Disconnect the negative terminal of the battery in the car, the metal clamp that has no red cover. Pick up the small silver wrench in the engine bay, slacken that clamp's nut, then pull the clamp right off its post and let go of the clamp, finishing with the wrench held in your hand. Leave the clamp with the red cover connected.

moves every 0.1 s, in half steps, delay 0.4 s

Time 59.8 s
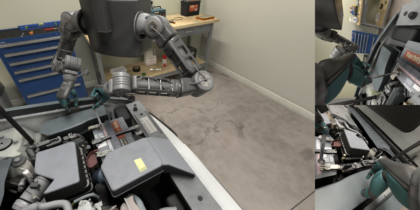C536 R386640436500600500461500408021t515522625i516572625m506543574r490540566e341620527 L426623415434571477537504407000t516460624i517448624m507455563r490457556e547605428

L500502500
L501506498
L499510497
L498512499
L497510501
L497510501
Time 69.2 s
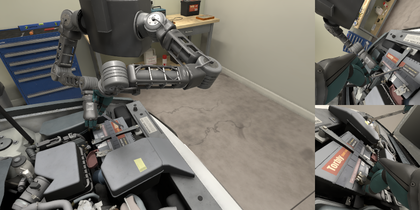C536 R414659417480598494527499404003t515534625i516560626m506543574r490540566e350625504 L444607385460590483535498406000t517459624i517448624m507455563r490457556e545580408

Rt504531485i506470484m500500497r500500497
Rt503523489i504478489m500500497r500500497
Rt502515494i503486494m500500497r500500497
Rt501510497i501491497m500500497r500500497
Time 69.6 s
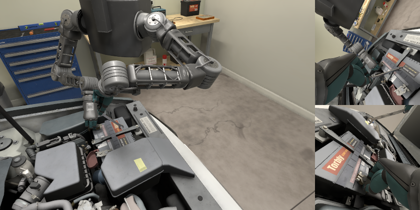C536 R414659417480598494527499404000t516541622i517552623m506544571r490540563e350625504 L444607385460590483535498406000t517459624i517448624m507455563r490457556e545580408

Rt501511496i500488495m500500497
Rt501515494i499484492m500500497r500501497 L501500503
R502498501t502511496i501489496m500500497
R504496501t502512496
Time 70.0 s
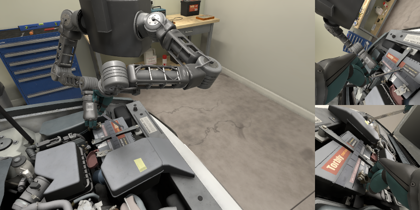C536 R414659417480598493527499404000t516541622i520553624m506544568r490540560e350625504 L443607385459590483535498406000t516459624i517448624m507455563r490457556e545580408

Rt502515494i500484493m500501498r500501499
Rt502510496i502489495
Rt503513495i503486494m500501499r500501499
Rt503517493i503483492r500501499
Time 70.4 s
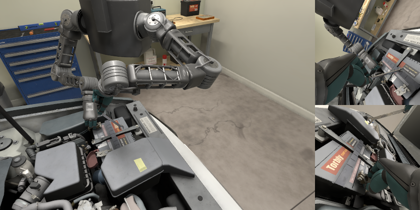C536 R414659417480598494527499404000t516540623i517553624m506544564r490541557e350625504 L443607386459590483535498406000t516459624i517448624m507455563r490457556e546580408

Rt504522490i504478489
R504494501t504525488i503475486
R506490502t504527486i503472483
R504484501i505472484
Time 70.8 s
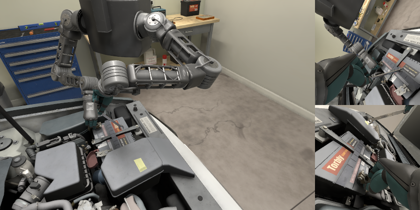C536 R414659417480598494526499404000t516541622i519553624m506545563r490543556e350625504 L443607385459590483535498406000t516459624i517448624m507455563r490457556e546580408

R502480501t505527486
R502476501
R502476501
R503480499
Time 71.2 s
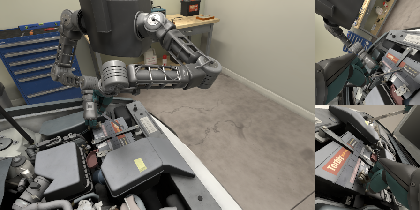C536 R414658418480598494527499404000t516542622i517552623m506545563r490543555e350625504 L443607386459590483535498406000t516459624i517448624m507455563r490457556e546580408

R503484497
hold
hold
hold
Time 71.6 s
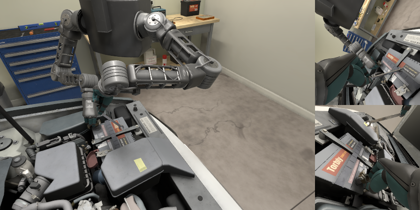C536 R414656418480598494527500404000t516542622i517552623m506545563r490543555e350624503 L444607386459590483535498406000t516459624i517448624m507455563r490457556e546580408

R507488494
R508488490
R512488481t506528485
R515490474
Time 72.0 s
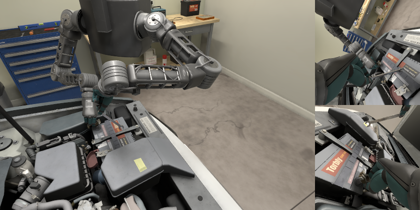C536 R414655418480598494527500404000t516542622i517552623m506545563r490543555e350624503 L443607386459590483535498406000t516459624i517448624m507455563r490457556e546580408

R519490469
R523484468
R527488470e519500469
R528494473i505474486e519500473
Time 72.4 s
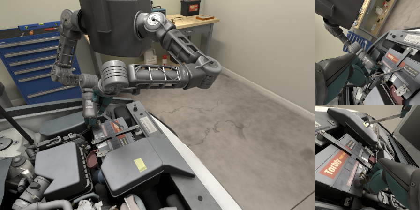C536 R415655416480598494527500404000t516542622i517552623m506545563r490543555e351625502 L443607386459590483535498406000t516459624i517448624m507455563r490457556e546580408

R531500476e520502478
R530502478e520502482
R529500481e517502485
R522494487
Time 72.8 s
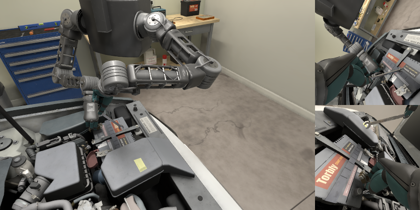C536 R419656410479598495526500404000t516542622i517551623m506545563r490543555e356625495 L443607386459590483535498406000t516459624i517448624m507455563r490457556e545580408

R518492492
hold
hold
hold
